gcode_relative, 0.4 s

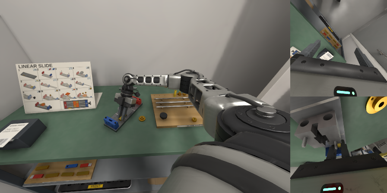R 465 -215 39, -14 48 -87, -96 -29 -1, 15. L 420 262 301, 0 0 -100, 0 100 0, 110. Base. Head -43 36. Camera 104 -60 445, 59 -55 -59, -68 -73 0

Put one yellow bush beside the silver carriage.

T1 G91 G1 X1.1 Y-4.4 Z0.2 A0.0 B0.0 C0.0 S0.0
